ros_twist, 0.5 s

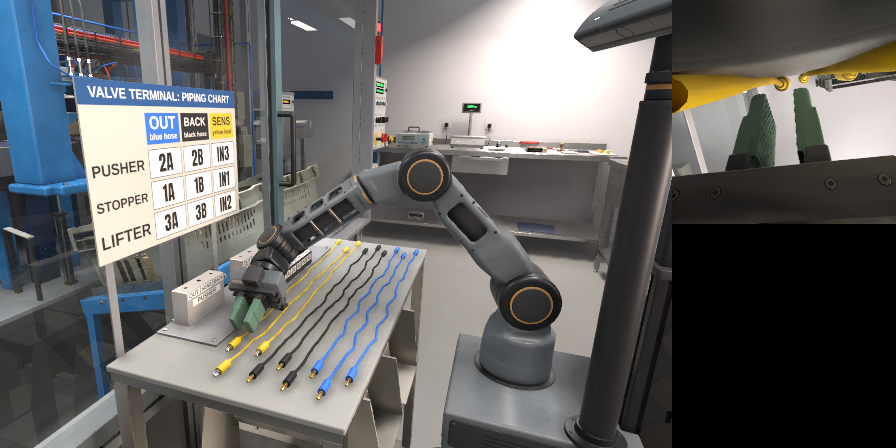R 544 262 32, -6 86 -51, -100 -7 1, 19. Base. Camera 139 861 408, 34 -90 -26, -93 -36 1

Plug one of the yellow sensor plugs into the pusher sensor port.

twist: {linear: {x: -0.002, y: 0.047, z: -0.013}, angular: {x: 0.00, y: 0.00, z: 0.00}}
gripper: {position: 0.019}
cmd_vel: {linear: {x: 0.000, y: 0.000}, angular: {z: 0.000}}
